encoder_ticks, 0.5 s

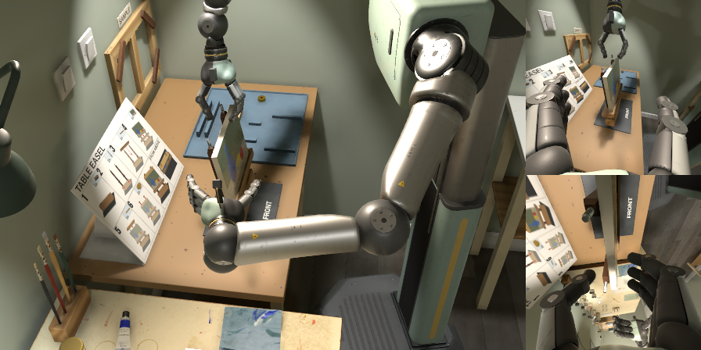R joints 104 41 -111 107 -57 16 -6, 518 -109 346, -1 35 -93, -96 25 11, 47, tips 0 -36 145, 23 29 147, 0 29 147, -23 29 147. L joints 45 49 -45 70 -78 53 98, 535 189 356, -7 -99 -15, -100 7 -1, 126, tips 0 76 145, 23 -74 147, 0 -74 147, -23 -74 147. Torso joints 930. Base. Camera 540 1180 1249, -7 -75 -66, -99 12 -3
3231,2516,789,3264,1400,2226,1980,47,0,-36,145,23,29,147,0,29,147,-23,29,147,2562,2603,1532,2849,1162,2646,3160,126,0,76,145,23,-74,147,0,-74,147,-23,-74,147,930,0,0,2048

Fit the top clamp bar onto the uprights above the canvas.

3256,2654,763,3296,1358,2222,1867,89,0,-57,145,23,51,147,0,51,147,-23,51,147,2563,2603,1531,2847,1162,2646,3159,126,0,76,145,23,-74,147,0,-74,147,-23,-74,147,930,0,0,2048
